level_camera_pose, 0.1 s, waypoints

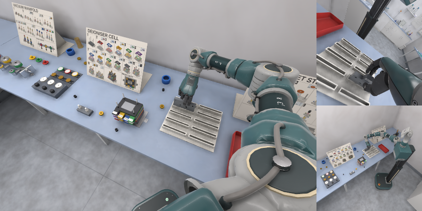R 157 606 456, 1 100 0, -41 1 -91, 29, tips 15 25 125, 24 69 125, 6 69 126, -10 40 66, -21 39 60. Base. Head -27 55. Camera 719, 0 82 57, 100 0 0
R539651364501600500459501409029t500500500i500500500m500500500r500500500l500500500 B500500500 E500500

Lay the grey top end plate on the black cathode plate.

R539651364500600500458500409018t500506500i500495500m500495500r500500499l499500499 E502500
